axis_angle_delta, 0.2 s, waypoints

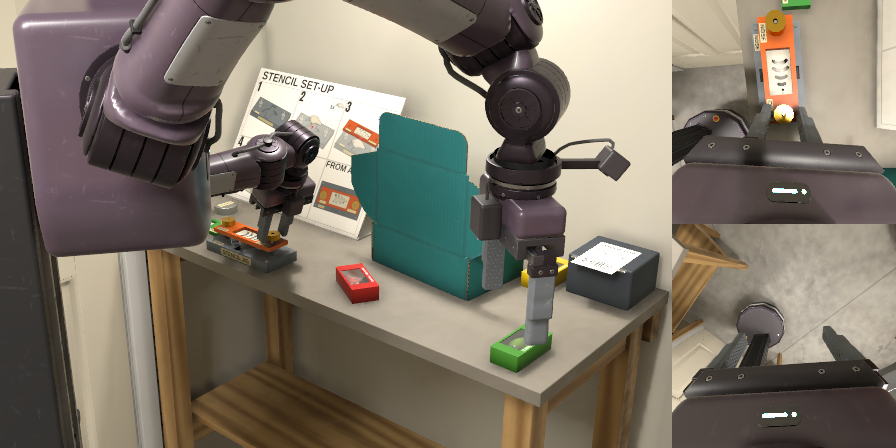R 418 -294 321, 0 0 -100, 0 -100 0, 110. L 276 546 66, -18 34 -92, 89 47 0, 37. Base. Camera 91 -1088 753, 17 91 -38, 98 -19 -1

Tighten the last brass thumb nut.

right position: 0.0 0.0 0.0
left position: 0.0 0.0 0.0; rotation: -0.11 -0.09 0.99 11.4
base: 0.0 0.0 0.0
